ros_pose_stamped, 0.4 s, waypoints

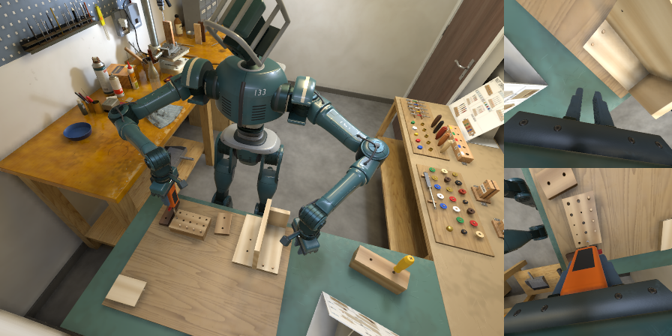R 453 -184 202, 0 -1 -100, 100 0 0, 42. L 486 321 151, -1 0 -100, -86 -50 1, 20. Base. Camera 907 216 978, -66 -14 -74, -26 96 5
right_pose: {position: {x: 0.4525, y: -0.1839, z: 0.2018}, orientation: {x: 0.706, y: 0.709, z: -0.004, w: 0.002}}
right_gripper: {position: 0.0418}
left_pose: {position: {x: 0.4860, y: 0.3211, z: 0.1512}, orientation: {x: 0.867, y: -0.499, z: -0.006, w: 0.003}}
left_gripper: {position: 0.0202}
base: {forward: 0.0000, left: 0.0000, turn_left: 0.000}

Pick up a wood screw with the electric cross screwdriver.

right_pose: {position: {x: 0.4518, y: -0.1843, z: 0.1977}, orientation: {x: 0.705, y: 0.709, z: 0.002, w: -0.002}}
right_gripper: {position: 0.0318}
left_pose: {position: {x: 0.4860, y: 0.3212, z: 0.1512}, orientation: {x: 0.866, y: -0.499, z: 0.000, w: 0.008}}
